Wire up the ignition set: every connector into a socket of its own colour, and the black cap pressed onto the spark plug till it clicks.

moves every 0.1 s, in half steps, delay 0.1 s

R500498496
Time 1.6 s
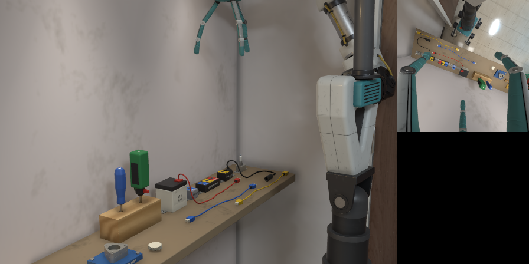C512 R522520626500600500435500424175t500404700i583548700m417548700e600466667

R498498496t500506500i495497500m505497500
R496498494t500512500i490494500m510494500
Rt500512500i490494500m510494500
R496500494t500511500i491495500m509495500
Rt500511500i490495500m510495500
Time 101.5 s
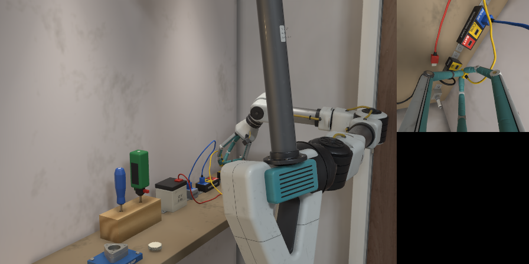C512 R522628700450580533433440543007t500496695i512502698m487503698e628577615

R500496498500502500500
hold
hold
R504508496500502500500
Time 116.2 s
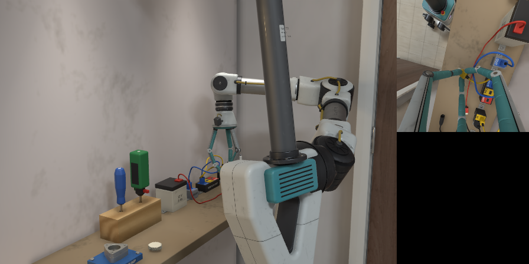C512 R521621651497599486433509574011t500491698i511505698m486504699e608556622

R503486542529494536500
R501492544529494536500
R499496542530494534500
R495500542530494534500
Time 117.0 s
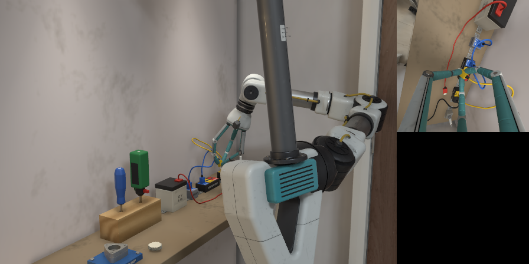C512 R517619668459590516434458563011t500491698i511505698m486504699e628570614

R468508528534494535500
R468516522534496533500
R471528518534496533500
R477542512528496528500
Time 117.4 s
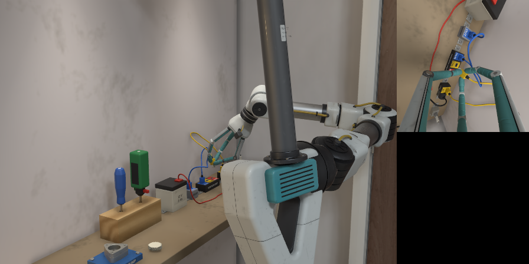C512 R511620674442576530443436551011t500491698i511505698m486504699e635576610

R483552507524496524500
R490554501515498515500
R492550499
R494534498
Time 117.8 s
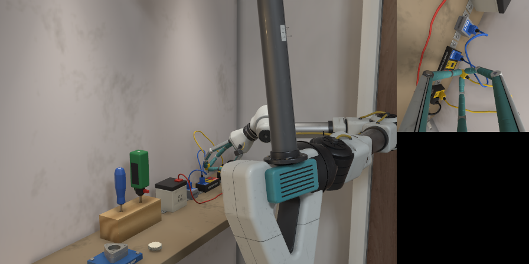C512 R507628676433564538451424541011t500491698i511505698m486504699e638581607

hold
hold
hold
R502506498508500501500
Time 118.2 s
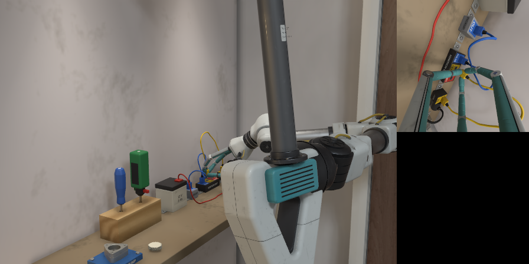C512 R507631677432563538451423541011t500491698i511505698m485504699e638581607

R504512496512500501500
R504516494512500501500
R502510494
R498508496
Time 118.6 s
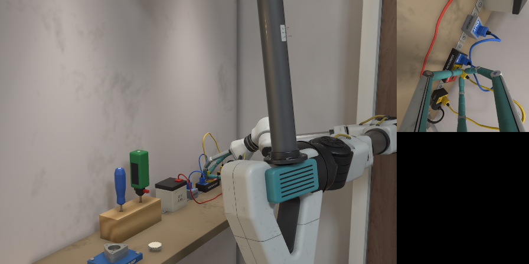C512 R508633677432561541452421537011t500491698i511505698m485504699e639582606

hold
R496502498
R494502502
R494502502
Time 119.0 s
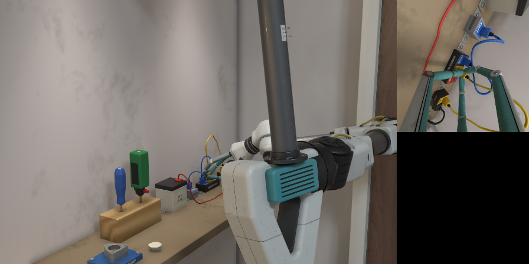C512 R507634676432560542452420536009t500495696i512504698m486505699e639582606

R492502503
R494502502498500496500
R496502502495500492500
R498500500491500485500
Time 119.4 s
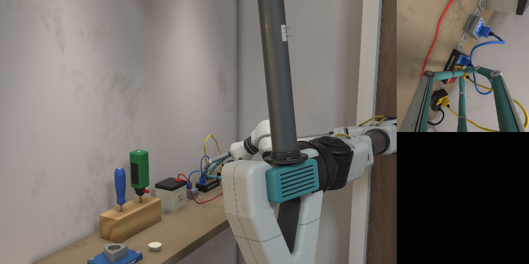C512 R507634677432561542451421537008t500495696i512505698m486505699e638582607

R498498500489500483500
R498498498487500481500e474476522
R498498498487500481500i481491493
R498498498487500481500m520491492
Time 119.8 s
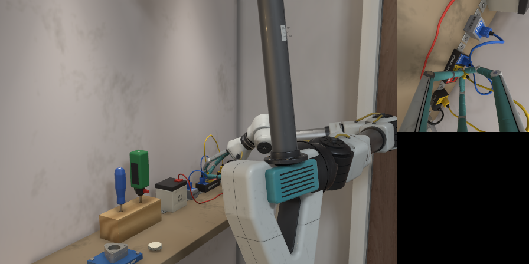C512 R507634677438569538445427541008t500496696i512505698m486505699e634579610

R498498498489500483500
Rt500506498
hold
hold
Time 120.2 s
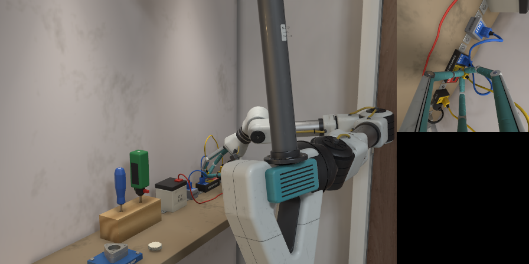C512 R507633677443575534439434544007t500497696i512504698m486505699e631576613

hold
R500502496
hold
R500500496
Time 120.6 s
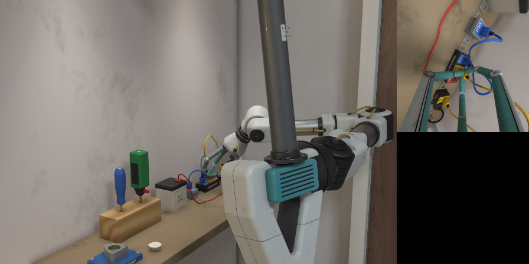C512 R507633677444575534439434544007t500497696i512504698m486505699e631576613

R500498496
R502496496
hold
R504498494
hold
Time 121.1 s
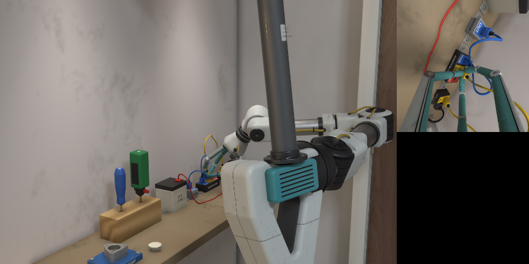C512 R508633677444576534439435545007t500496696i512504699m486505699e631576612

R502502496
hold
R500504496
hold
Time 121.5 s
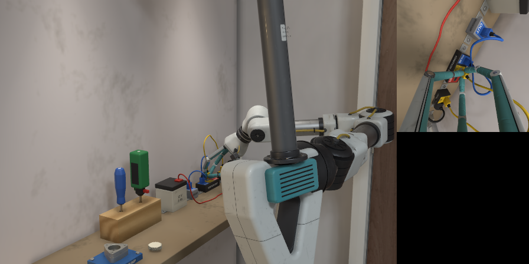C512 R508634677444576534439435544007t500496696i512504699m486505699e632577612

hold
Rt500506498
R500502498
hold
hold
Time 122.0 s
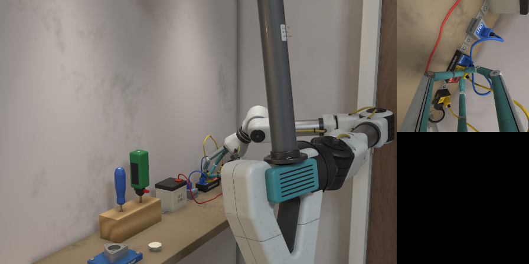C512 R508634676444575534439435544007t500497696i512504699m487505699e632577612

R500502498498498498500t500513495i472487487m529486487
R500504498498496498500t500517493i467484484m534483484
R498504498500502498500t500517492i466484483m534482483
R498506498500508500500m535482483
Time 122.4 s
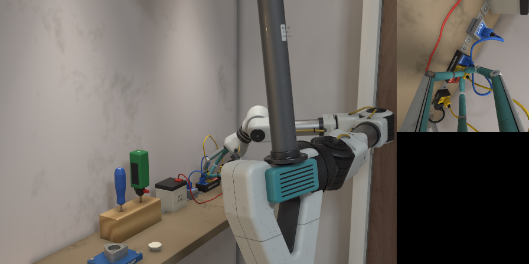C512 R508634677444576533438435544006t500498695i512504698m487505699e631577612

R498508498500506500500
R498510498500500500500t500516493i466483483
R498512498
R498514498
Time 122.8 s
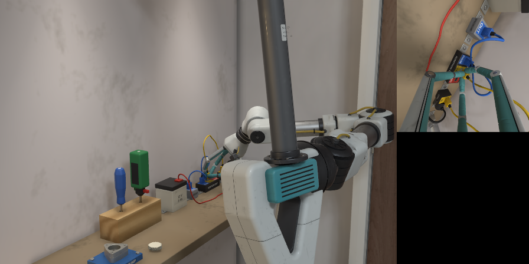C512 R508634677444575534439434545005t500499695i511504698m487505699e631577612

hold
R498512500498500498500
hold
hold
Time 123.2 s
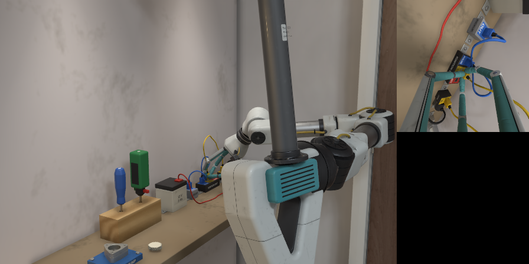C512 R508635676444575534439434544005t500499694i511504698m487505699e631577612

hold
R498504498
R498500498i467483483m534482483
R500498498t500507497i476488489m525488489
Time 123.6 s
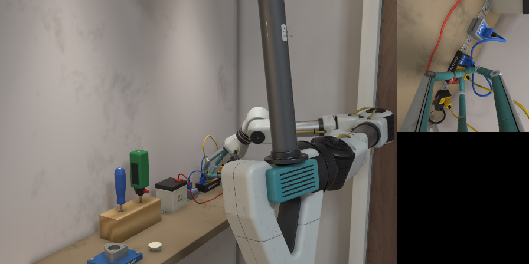C512 R508635677444576534439435545005t500499695i511504698m487505699e631577612

R500496498498500498500t500491502i493498497m508498497
R498492500493500487500t500481505i506506501m496505501
R494486502486500477500t500480505i508508501m494506501e454462529
R488478503482498467500i508507502m494506501e431448539
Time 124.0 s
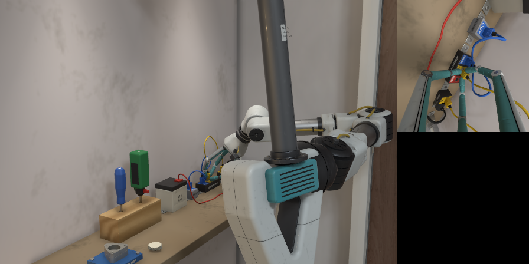C512 R508634677450581530434442548024t500482699i516507699m482510700e628575614

R486474503481498464500i507506501m497503500
R486472501479498462500i506507502
R486472503479498462500i506508502m501500500
R484470503479498462500t500501500i506508502
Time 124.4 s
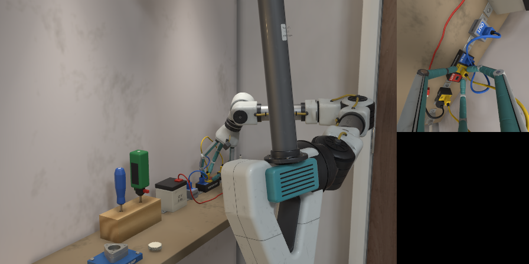C512 R508632677466592521424460552031t500477700i518508699m481512700e615566621

R484472503479498464500i506508501m500499500e394446528
R484472503479500464500i506508501e388446524
R484474503480500466500i506508501
R486478501486500475500
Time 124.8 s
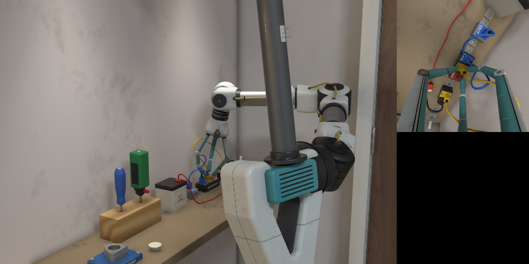C512 R507629678485599508418483555031t500478700i519510699m481511700e598557625

Ri506507502
hold
hold
hold
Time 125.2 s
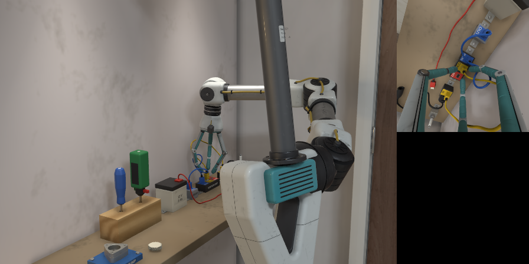C512 R507628678492600505417490555032t500478700i520513700m481511700e592555626

Ri504504501
R494496500t500501500i501500500m501500500
R488496501t500508498i491493497m510495497
R486496503t500503500i498498500m502499500
Rt500505500i497498501m503498501
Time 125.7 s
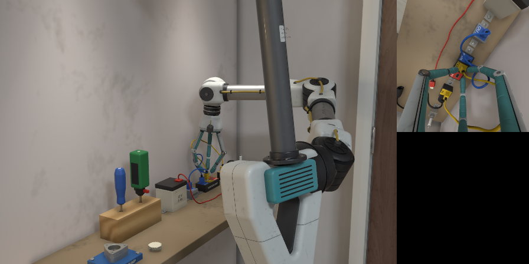C512 R505628678491600505417490555019t500483699i514507698m487508698e590555626

Rt500503500i498500501m502499501
Rt500505500i496499501
Rt500504500i496499500m505497500
Rt500504500i496499500
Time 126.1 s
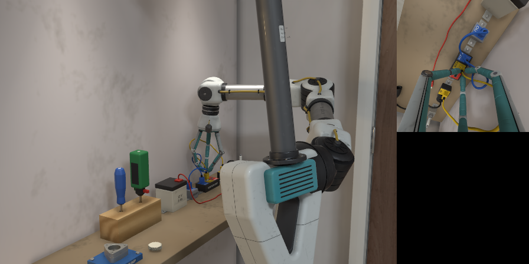C512 R505628678491599505417490555012t500488699i510505699m489506699e590555626

Rt500505500i496498500m504498500
Rt500504500i496498500m505497500
Rt500504500i496498500
Rt500505500i496498500m504497500
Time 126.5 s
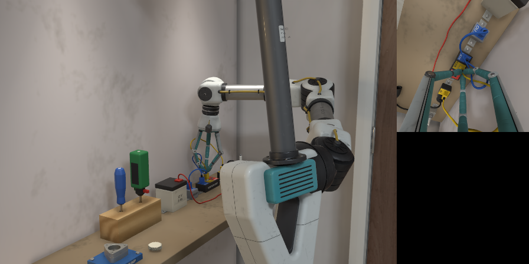C512 R505628678491599505417490555002t500492700i507503700m493504700e590555626

Rt500505500i495498500m505497500
Rt500507499m506497499
Rt500502499i493497499m503498499
Ri493496499
Rt500508497i492496496m509495496
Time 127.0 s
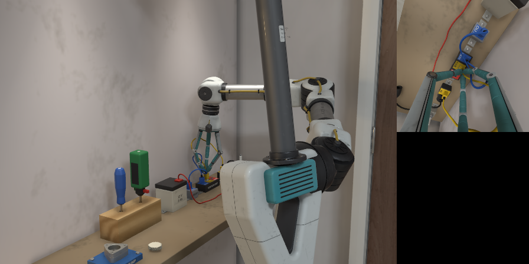C512 R505627678491599505417490555001t500493700i505503701m492504701e590555626

Rt500519493i480489490m522488490
Rt500528487i468482481m534481481
Rt500530485i464480478m538478478
R502502496i466480479m537478478
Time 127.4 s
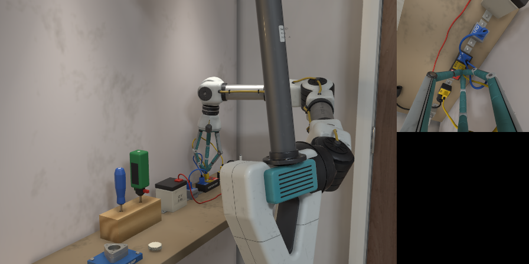C512 R505628678491599505417490555000t500495700i502502699m494504700e590555626

R506508494
R507514492
R507520492
R504524494
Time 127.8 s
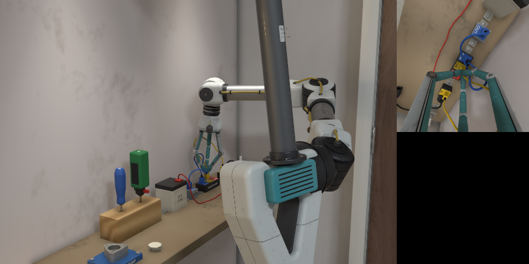C512 R506628678491599506417489555000t500495699i502502699m494505700e591556626

R502528496i468480481
R502532496
R504536496
R504538498
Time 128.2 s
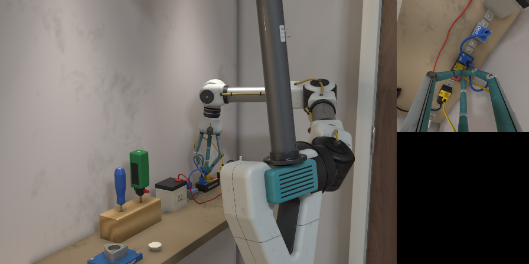C512 R506630678490599506417488555000t500496699i501503698m494506699e592556626

Rt500528487
hold
hold
hold
R498512496t500525488i472482483m533479482
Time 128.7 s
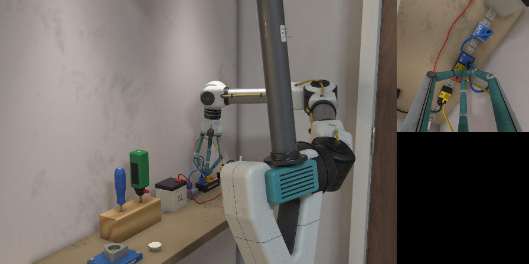C512 R506631678490599506417488555000t500496699i501503698m494505699e592557626

R498494494t500514494i485489492m520487491
R498476494t500496499i504501499m501498498e498488496
R503456492t500496501i506502501m499499500e498478494
R507430486500498498500t500490501i512506501m493502500
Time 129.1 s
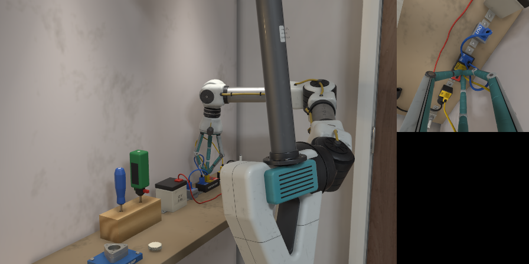C512 R506629678491599505417490555003t500492698i506503698m492505699e592556626

R513408483502496498500t500487501i515509501m488506500
R516420479508484497500t500489500i516509501m488507500
R517446481514472495500i512507500m494504500
R517470481519462491500i507504500m500501500
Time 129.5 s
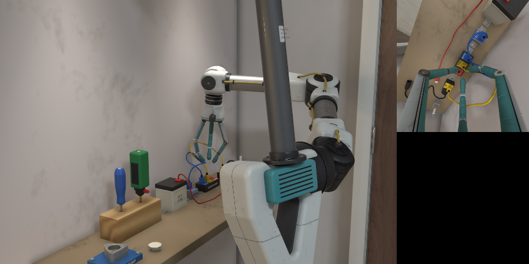C512 R508616676492599508413489549034t500479699i523513700m480511699e594551624

R519478481521458490500i503502500
R522484480521458488500i496498500m501499500e529498492
R523488482521458486500i494497500e533500490
R527494488521458486500i494497500e529500492
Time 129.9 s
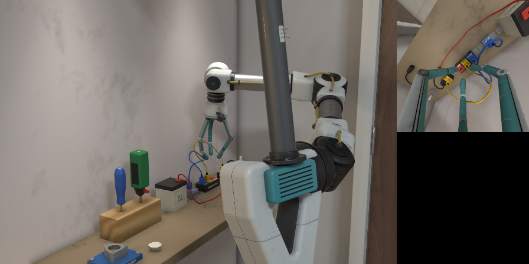C512 R512613674495598519404491525032t500478699i521512699m481511699e600551622

R529498492521458484500e529508494
R528502500519458483500
R526504504519458481500
R523504508519460481500
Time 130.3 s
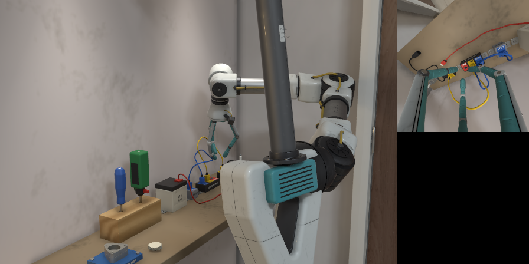C512 R517613674498596529400498500030t500478699i518511699m481511699e604552621

R523506510520460479500
R521508510518460479500
R521510512518460477500
R521510512518460477500
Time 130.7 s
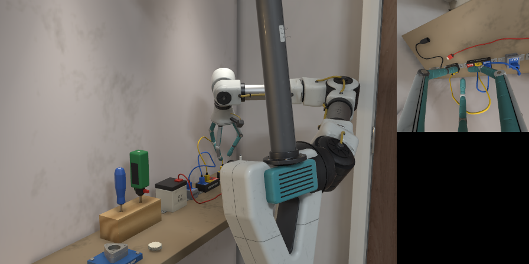C512 R521615677501592539403511478030t500478699i518511699m481511699e608554621

R519510511518462475500e514510497
R519512511518462475500e514510497
R519514511516462473500e514510497
R517516511516464473500
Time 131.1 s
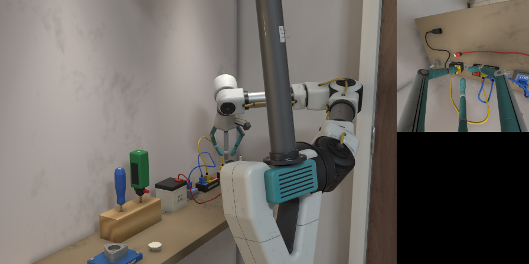C512 R525617680504587549413527459030t500478699i518511699m481511699e610556620

R517516511516464471500
R515518511516464471500
R515520509516464469500e510534505
R516522507516466469500
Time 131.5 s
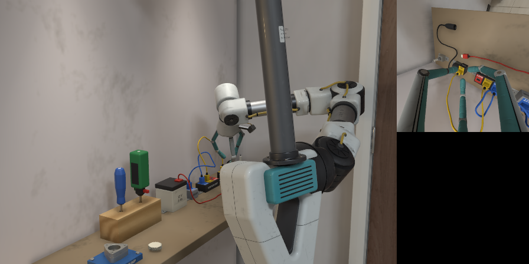C512 R528620683507581558429545446030t500478699i518511699m481511699e612558620

R514524507516466467500
R512524507514468467500
R510526505515468465500
R510528503515468465500e502534506
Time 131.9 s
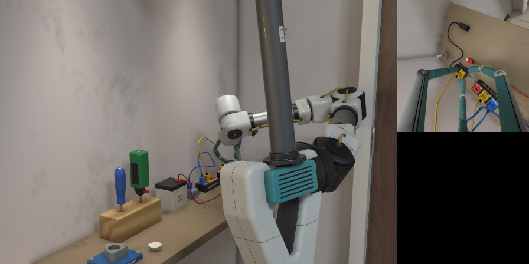C512 R530624685510574566450561439030t500478699i518511699m481511699e612562621

R508530503515470465500e502538504
R508528503515470465500e504544506
R508528503513472465500e500534506
R510532505512476467500e498532506
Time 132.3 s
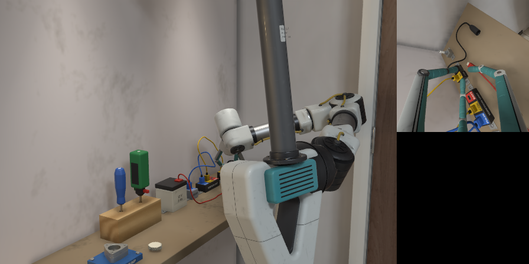C512 R532628687512566574475574437030t500478699i518511699m481511699e613568622

R510532505510480473500e500530504
R506524502507488482500e504526502
hold
hold
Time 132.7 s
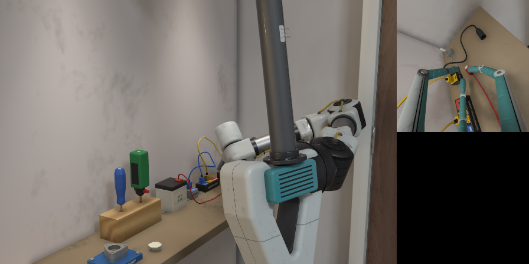C512 R533633688514561578490579439030t500478699i518511699m481511699e612572623

hold
hold
R502512506500500498500
R503526514
R505538520500498496500e502528502
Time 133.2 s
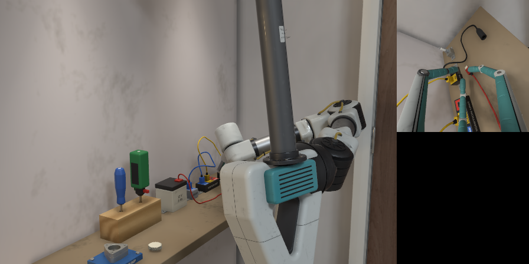C512 R533634689514561578491579439030t500478699i518511699m481511699e612573623

R506538521e500530502
R507534517502500498500e500526502
R505524514t500503500i498499500m502499500e498516502
R501516508t500504499i496498499m504498499
